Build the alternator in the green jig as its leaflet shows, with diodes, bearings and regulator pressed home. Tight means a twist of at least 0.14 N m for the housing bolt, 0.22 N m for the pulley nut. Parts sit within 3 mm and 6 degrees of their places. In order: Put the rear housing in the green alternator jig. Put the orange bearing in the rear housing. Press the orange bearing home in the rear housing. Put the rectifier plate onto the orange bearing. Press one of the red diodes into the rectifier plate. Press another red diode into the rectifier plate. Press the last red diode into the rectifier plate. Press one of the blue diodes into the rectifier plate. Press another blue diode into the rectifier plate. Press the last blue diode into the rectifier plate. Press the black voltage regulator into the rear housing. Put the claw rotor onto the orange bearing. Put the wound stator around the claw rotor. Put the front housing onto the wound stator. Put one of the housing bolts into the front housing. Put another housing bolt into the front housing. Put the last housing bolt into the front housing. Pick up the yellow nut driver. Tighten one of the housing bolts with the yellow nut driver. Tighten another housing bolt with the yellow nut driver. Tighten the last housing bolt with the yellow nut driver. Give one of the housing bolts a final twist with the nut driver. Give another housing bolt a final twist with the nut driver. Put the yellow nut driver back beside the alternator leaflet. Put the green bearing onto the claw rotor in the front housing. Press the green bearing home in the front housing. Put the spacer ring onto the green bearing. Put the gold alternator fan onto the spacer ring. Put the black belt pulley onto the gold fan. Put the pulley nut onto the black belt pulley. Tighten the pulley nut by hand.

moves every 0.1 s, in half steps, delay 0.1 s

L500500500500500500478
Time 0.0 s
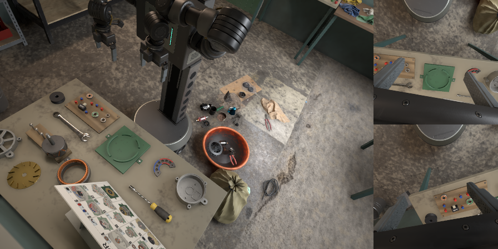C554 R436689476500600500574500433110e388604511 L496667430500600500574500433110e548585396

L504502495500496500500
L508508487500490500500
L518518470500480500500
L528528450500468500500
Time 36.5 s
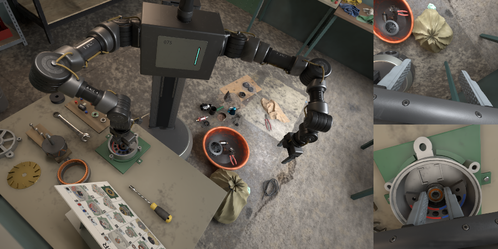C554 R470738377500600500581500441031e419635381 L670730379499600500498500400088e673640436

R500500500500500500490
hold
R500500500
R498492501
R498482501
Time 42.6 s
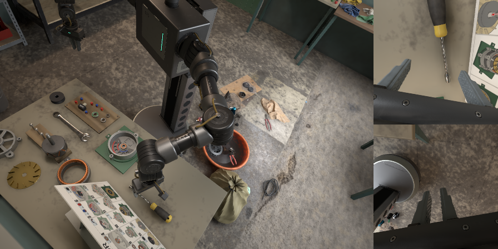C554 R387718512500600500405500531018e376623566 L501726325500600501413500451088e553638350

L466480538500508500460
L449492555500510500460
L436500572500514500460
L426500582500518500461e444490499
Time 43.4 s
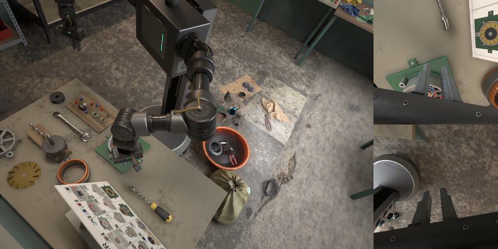C554 R387718512500600500405500531018e376623566 L476724352500600500405500469019e532634350

L424500586501516502500e410480519
L424500586500516500500e408480523
L422498587500518500500e410488526
L422498587501518502500e409496532
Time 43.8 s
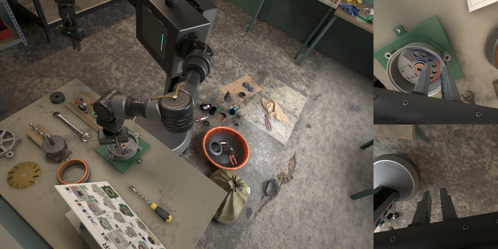C554 R387718512500600500405500531018e376623566 L460724370500600500402500481019e513631355

L422500587501518502500e408498537
L424500586500518500500
L424500586500518500500
L422498587500518500500
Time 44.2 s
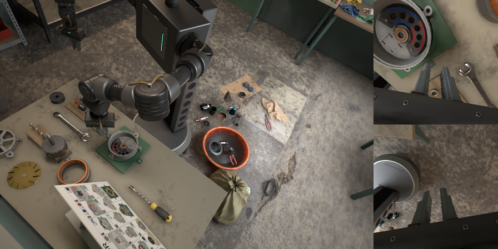C554 R387718512500600500405500531018e376623566 L444724388500600500400500494019e494630364

L424498586500516500500
L424500586501516502500
L424500586501518502500e422500570
L424500586500518500500e422496580
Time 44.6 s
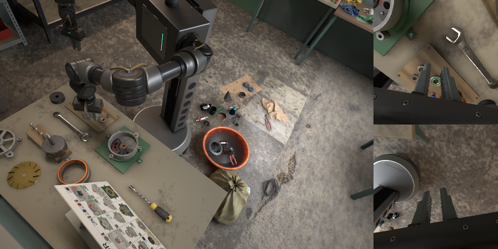C554 R387718512500600500405500531018e376623566 L426724408500600500400500508019e476631377

L423500584498518501500
L424500586500518500500
L424498586501518502500
L426500582501516502500
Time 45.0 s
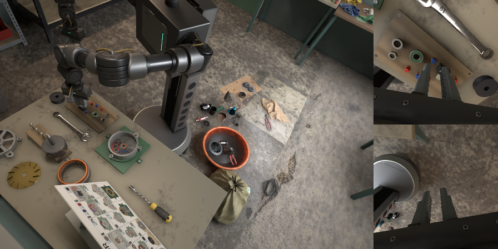C554 R387718512500600500405500531018e376623566 L412724423501600500402501519019e462632396

L436502572498514501500
L450506557498512501500
L469516535
L483528517501504502500
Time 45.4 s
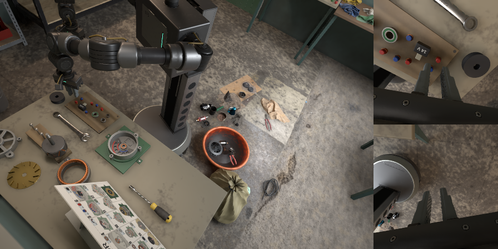C554 R387718512500600500405500531018e376623566 L401725436500600500404501527019e453635412

L494528505
L499522498
hold
L501504502
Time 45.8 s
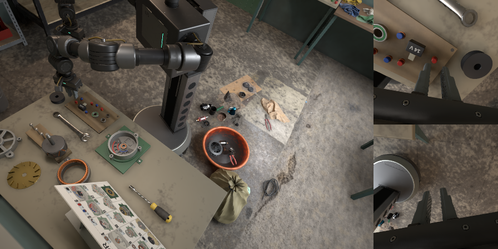C554 R387718512500600500405500531018e376623566 L400730436500600500404500528019e453638413

L501500502
hold
hold
L502506499
L502512499
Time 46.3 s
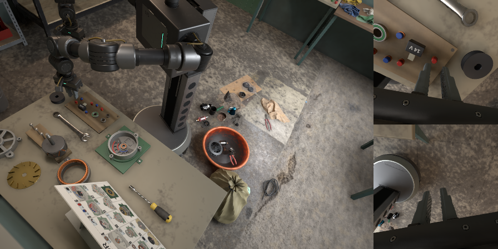C554 R387718512500600500405500531018e376623566 L400730436500600500404500528019e453639413

L503522498
L503528498
L503528498
L502524499
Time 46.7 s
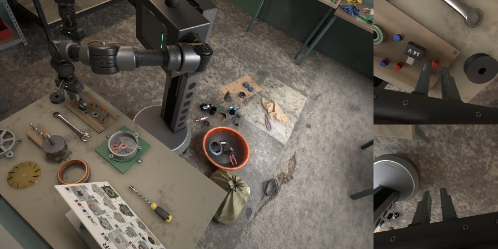C554 R387718512500600500405500531018e376623566 L400735436500600500404500528019e452642413

L502522499
L500520500
L500516500
L500512500
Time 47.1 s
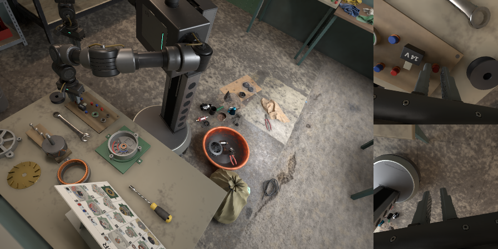C554 R387718512500600500405500531018e376623566 L401740436500600500404500528019e452645413

hold
L500502500
L502500499500500500481
hold
hold
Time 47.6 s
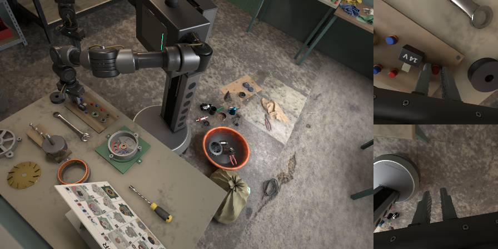C554 R387718512500600500405500531018e376623566 L401741436500600500404500528019e452646413

hold
hold
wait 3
L500488500
L500474500e502476499
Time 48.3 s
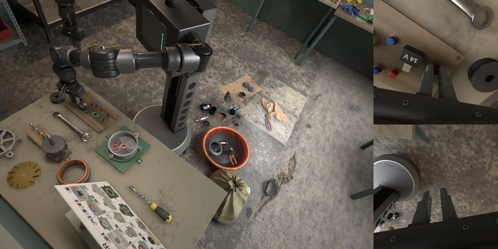C554 R387718512500600500405500531018e376623566 L401740436500600500404500528010e452645413

L506460495e506462488
L516454488
L532464472
L547478453
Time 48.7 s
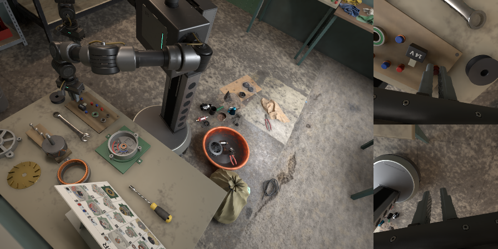C554 R387718512500600500405500531018e376623566 L404732433500600500404500528010e455638408

L565488437
L577488426500498500500
L584488421
L585488420
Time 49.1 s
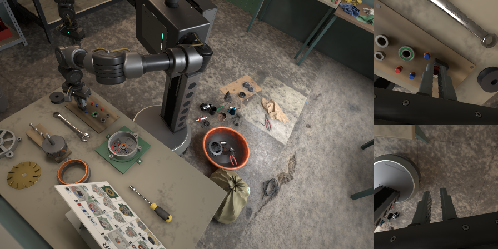C554 R387718512500600500405500531018e376623566 L416730421499600500404499527010e466634388

L585488420e572478420
L585488420
L586488422
L584488421
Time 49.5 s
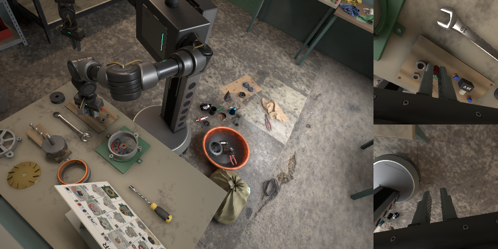C554 R387718512500600500405500531018e376623566 L434727404499600500404499527010e483631372

L584488421
L584488421e591488445
L577490429e587486456
L568494438
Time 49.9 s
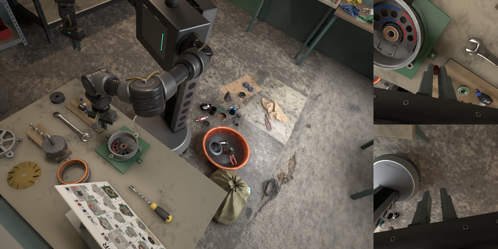C554 R387718512500600500405500531018e376623566 L451725388499600500404499527010e502628360

L550504453
L532516469
L515528487
L505534496
